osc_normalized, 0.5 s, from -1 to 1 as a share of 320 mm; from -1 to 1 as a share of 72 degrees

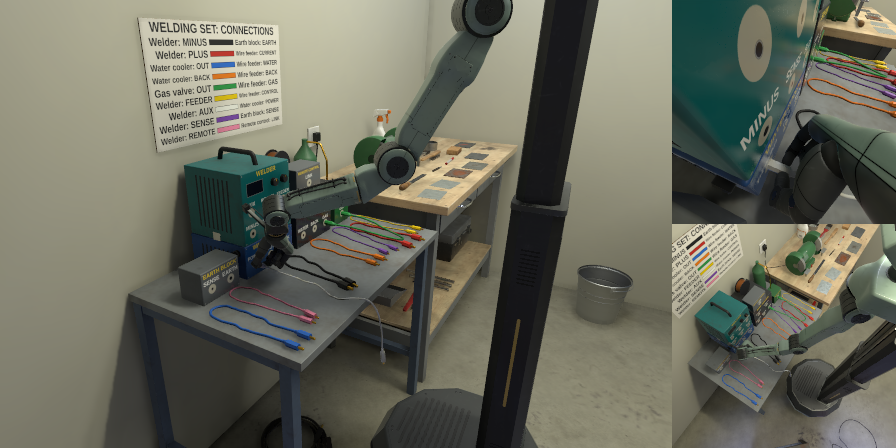R 628 189 832, 42 25 -87, -4 -95 -30, 4, tips 24 39 128, 24 70 131, 8 54 76, -14 52 68. Base. Camera -163 1213 1480, 43 -83 -37, -89 -46 0

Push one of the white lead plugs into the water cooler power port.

[0.002, 0.000, 0.000, 0.000, 0.000, 0.000, 0.71, -0.002, -0.030, 0.003, -0.004, 0.035, 0.000, 0.000, -0.006, 0.028, 0.003, -0.009, 0.025, 0.000, 0.000, 0.000]
